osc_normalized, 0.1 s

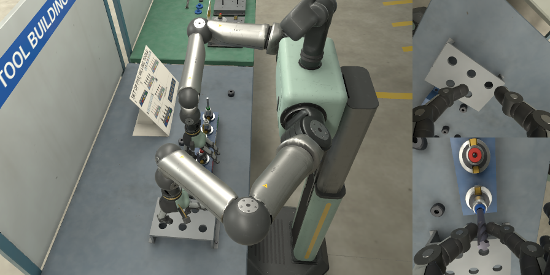R 428 17 209, -6 4 -100, -100 2 6, 7, tips 0 -13 145, 23 81 143, 0 13 147, -23 83 143. L 453 351 315, 1 0 -100, 85 52 1, 32, tips 0 26 145, 23 -103 129, 0 -24 146, -23 -102 129. Base. Camera 259 891 1346, 9 -65 -75, -99 -9 -5

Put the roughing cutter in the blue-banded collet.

[-0.002, 0.000, -0.005, 0.000, 0.000, 0.000, 1.00, 0.000, 0.000, 0.000, 0.000, 0.000, 0.000, 0.000, 0.000, 0.000, 0.000, 0.000, 0.000, 0.000, 0.000, 0.000, 0.000, 0.000, 0.000, 0.49, 0.000, 0.000, 0.000, 0.000, 0.000, 0.000, 0.000, 0.000, 0.000, 0.000, 0.000, 0.000, 0.000, 0.000, 0.000]
